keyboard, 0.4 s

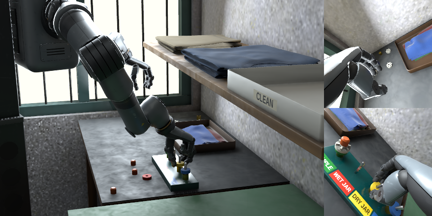R 51 577 1508, 2 100 1, 86 -2 50, 18, tips 18 26 124, 25 60 124, 6 62 123, -14 43 56. L -89 443 2046, 4 100 2, -89 5 -44, 35, tips 17 -21 124, 26 -72 125, 6 -73 124, -15 -73 121. Base. Camera 633, 0 26 97, 100 1 0

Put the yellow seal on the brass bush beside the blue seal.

R> f3 w1 x15 thumb -2 0 0 L> x1
